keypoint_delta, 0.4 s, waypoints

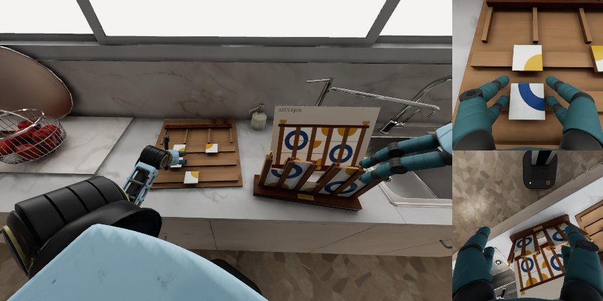R 307 225 119, 0 100 0, -85 0 52, 112, tips 19 -66 131, 19 66 131, -19 66 131, -19 -66 131. L -239 564 449, -2 79 62, 100 0 4, 56, tips 18 36 131, 19 -36 131, -19 -40 131, -19 40 131. Base. Head 32 49. Camera 1532, 0 75 66, 100 0 0

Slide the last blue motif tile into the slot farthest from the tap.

R500500501i500500500m500500500 L500502500495501500504501501t500500500i500501500m500505500r500495500 B500500500
